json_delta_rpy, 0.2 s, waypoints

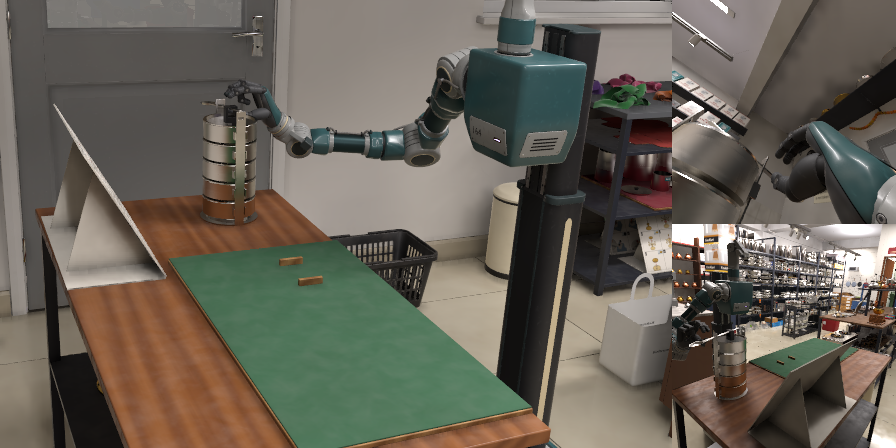R 505 -476 257, 100 5 4, -4 0 100, 19, tips 15 30 124, 24 64 126, 6 64 125, -10 40 66, -21 39 59. Base. Camera 1195 1547 737, -41 -84 -34, -91 42 5

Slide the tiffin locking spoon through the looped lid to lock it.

{"arm": {"position": {"x": -3.6, "y": -0.8, "z": 0.3}, "rotation": {"roll": 0.0, "pitch": -0.1, "yaw": 0.0}, "thumb": {"thumb_x": 0.2, "thumb_y": -0.3, "thumb_z": 0.0}, "index": {"index_x": 0.0, "index_y": 0.5, "index_z": 0.0}, "middle": {"middle_x": 0.0, "middle_y": -0.6, "middle_z": -0.1}, "ring": {"ring_x": -0.1, "ring_y": 0.3, "ring_z": -0.1}, "little": {"little_x": 0.3, "little_y": 0.0, "little_z": 0.2}}}
